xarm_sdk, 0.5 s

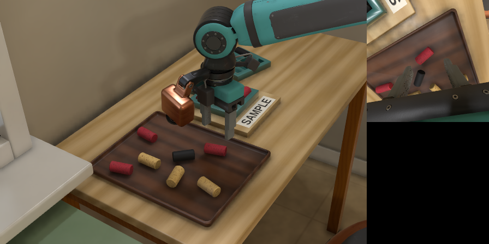R 545 22 89, 0 -1 -100, -83 55 -1, 62. Camera 350 905 729, 24 -79 -57, -96 -27 -4
arm.set_servo_cartesian([545.0, 21.9, 88.7, -179.7, -0.5, -123.7])
arm.set_gripper_position(480)

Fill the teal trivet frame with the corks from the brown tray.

arm.set_servo_cartesian([537.9, 136.7, 63.6, -179.7, 0.0, -123.1])
